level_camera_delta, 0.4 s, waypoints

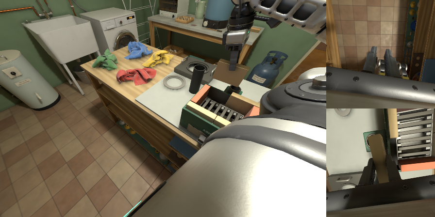R 266 234 410, 23 96 -14, -57 2 -82, 24. L -415 185 60, -16 97 20, 78 0 62, 18. Base. Head -38 50. Camera 473, 0 77 64, 100 0 0

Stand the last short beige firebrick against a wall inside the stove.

R468504475499509500476 L500500500500500500500 B500500500
